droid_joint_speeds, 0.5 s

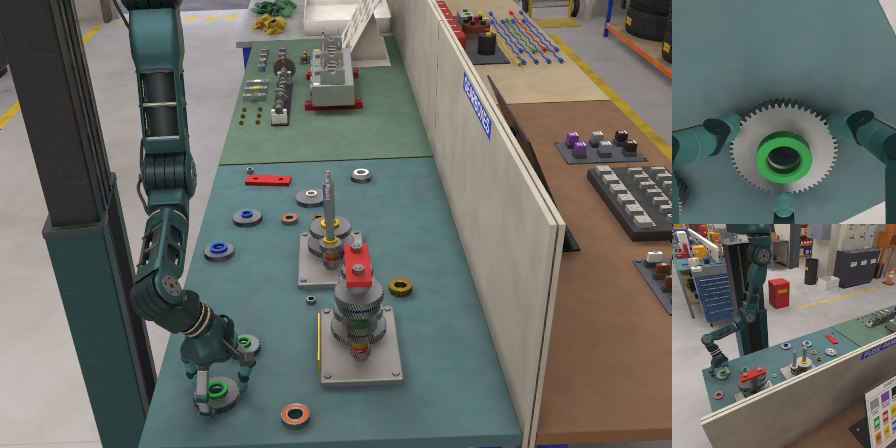R joints 96 12 65 37 -92 67, 112 -338 15, 0 0 -100, -97 -23 0, 73, tips 0 -45 152, 39 22 152, -39 23 152. Torso joints 828. Base. Camera 201 -1336 914, 12 86 -50, 99 -16 -4

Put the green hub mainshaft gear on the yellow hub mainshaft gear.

[-0.16, -0.25, 0.68, 0.04, -0.29, 0.32, 0.61, 0.000, 0.000, 0.000, 0.000, 0.000, 0.000, 0.000, 0.000, 0.000, 0.000, 0.000, 0.000, 0.000]
